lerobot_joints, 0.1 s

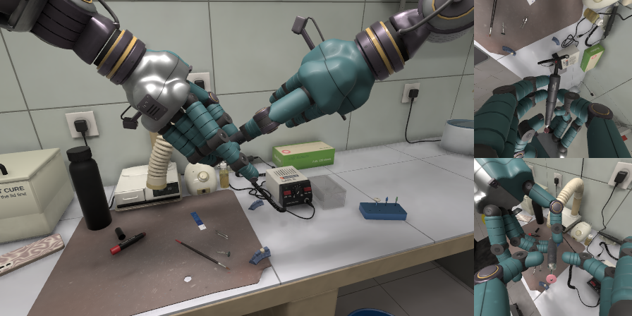R joints 12 43 14 122 133 25 -100, 740 55 1052, 54 64 -55, 75 -66 -3, 38, tips 0 -35 208, 37 161 210, 0 32 211, -37 164 206. L joints 52 66 63 92 142 -45 -10, 769 104 1030, 15 -72 -67, 90 -19 40, 20, tips 0 23 232, 37 -20 234, 0 -25 233, -37 -124 232. Torso joints 186. Camera 245 223 1198, 90 -23 -38, -26 -96 -4
{"right_j1.pos": 11.6, "right_j2.pos": 43.1, "right_j3.pos": 13.6, "right_j4.pos": 121.6, "right_j5.pos": 133.4, "right_j6.pos": 24.6, "right_j7.pos": -99.5, "right_grip.pos": 19, "right_thumb_x.pos": 0.0, "right_thumb_y.pos": -34.9, "right_thumb_z.pos": 207.8, "right_index_x.pos": 36.8, "right_index_y.pos": 160.9, "right_index_z.pos": 209.7, "right_middle_x.pos": 0.0, "right_middle_y.pos": 31.9, "right_middle_z.pos": 210.9, "right_ring_x.pos": -36.8, "right_ring_y.pos": 164.3, "right_ring_z.pos": 206.3, "left_j1.pos": 52.0, "left_j2.pos": 66.3, "left_j3.pos": 62.5, "left_j4.pos": 92.3, "left_j5.pos": 141.9, "left_j6.pos": -45.4, "left_j7.pos": -10.2, "left_grip.pos": 10, "left_thumb_x.pos": 0.0, "left_thumb_y.pos": 23.4, "left_thumb_z.pos": 231.8, "left_index_x.pos": 36.8, "left_index_y.pos": -20.0, "left_index_z.pos": 233.7, "left_middle_x.pos": 0.0, "left_middle_y.pos": -24.5, "left_middle_z.pos": 233.4, "left_ring_x.pos": -36.8, "left_ring_y.pos": -124.2, "left_ring_z.pos": 232.3, "t1.pos": 186.2}

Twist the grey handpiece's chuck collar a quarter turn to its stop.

{"right_j1.pos": 6.7, "right_j2.pos": 44.8, "right_j3.pos": 9.6, "right_j4.pos": 119.9, "right_j5.pos": 136.1, "right_j6.pos": 26.3, "right_j7.pos": -105.3, "right_grip.pos": 19, "right_thumb_x.pos": 0.0, "right_thumb_y.pos": -34.7, "right_thumb_z.pos": 207.8, "right_index_x.pos": 36.9, "right_index_y.pos": 165.7, "right_index_z.pos": 205.0, "right_middle_x.pos": 0.0, "right_middle_y.pos": 32.0, "right_middle_z.pos": 210.8, "right_ring_x.pos": -36.9, "right_ring_y.pos": 164.6, "right_ring_z.pos": 205.7, "left_j1.pos": 52.1, "left_j2.pos": 66.3, "left_j3.pos": 62.7, "left_j4.pos": 92.3, "left_j5.pos": 142.0, "left_j6.pos": -45.5, "left_j7.pos": -10.3, "left_grip.pos": 2, "left_thumb_x.pos": 0.0, "left_thumb_y.pos": -1.2, "left_thumb_z.pos": 221.3, "left_index_x.pos": 36.9, "left_index_y.pos": -5.1, "left_index_z.pos": 227.8, "left_middle_x.pos": 0.0, "left_middle_y.pos": 3.1, "left_middle_z.pos": 220.9, "left_ring_x.pos": -36.9, "left_ring_y.pos": -124.9, "left_ring_z.pos": 232.4, "t1.pos": 185.9}
